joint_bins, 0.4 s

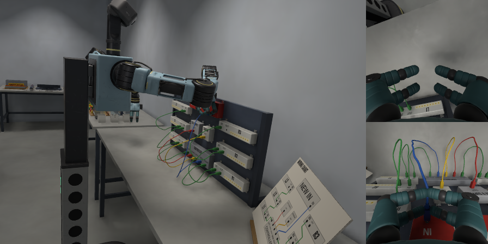R joints 80 34 -72 97 81 -102 -31, 491 -119 330, 4 0 -100, -2 100 0, 0, tips 19 -4 107, 19 6 108, -19 11 108, -19 -11 108. L joints 37 108 -71 131 79 -56 -77, 281 408 174, 2 0 -100, 29 96 0, 24, tips 19 20 109, 19 -20 109, -19 -20 109, -19 20 109. Torso joints 806. Base. Camera -184 -1214 589, 44 87 -22, 90 -43 9

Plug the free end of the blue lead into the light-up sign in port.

129 122 127 114 126 129 120 0 128 128 128 128 128 128 128 128 128 128 128 128 128 126 129 126 128 126 128 54 128 128 128 128 128 128 128 128 128 128 128 128 128 128 128 128
